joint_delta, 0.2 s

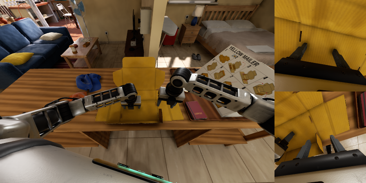R joints 64 27 -79 101 65 -89 65, 414 -67 910, 4 4 -100, 10 -99 -4, 64. L joints 34 30 -60 102 34 -91 71, 410 129 816, 17 5 -98, 25 -97 0, 85. Torso joints 478. Base. Head 14 50. Camera 113 18 1347, 63 15 -76, 24 -97 0

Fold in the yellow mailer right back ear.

R499511510493496508510500 L493500494485498518491501 T499 E499499
